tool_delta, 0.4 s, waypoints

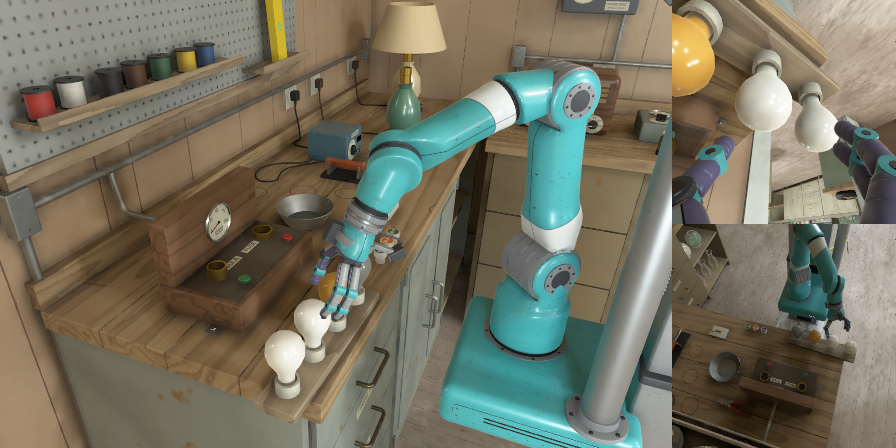R -19 466 641, -44 89 -13, 28 0 -96, 77, tips 0 -46 122, 10 45 123, -10 45 123. Camera 1500, 0 47 88, 100 0 0

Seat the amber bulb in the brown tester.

R564424474512501522501t500499500i500500500m500500500
